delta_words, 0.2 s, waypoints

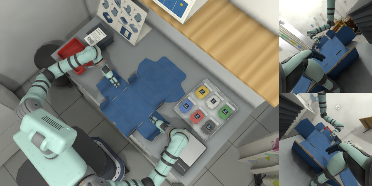R 48 1470 305, -19 96 20, -67 -28 69, 81, tips 13 -11 103, 18 89 104, 4 90 105. L -205 1471 564, 19 96 -20, -67 28 68, 81, tips 12 12 103, 17 -89 104, 3 -90 105. Base. Camera 1511, -3 95 32, 100 3 0

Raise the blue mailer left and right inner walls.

R left 10 down 1 away 6 tipaway 2 tipleft 3t500500500i500500500m500499500 L right 5 down 2 near 10 tipnear 3 tipright 3t500499500i500500501m500500500
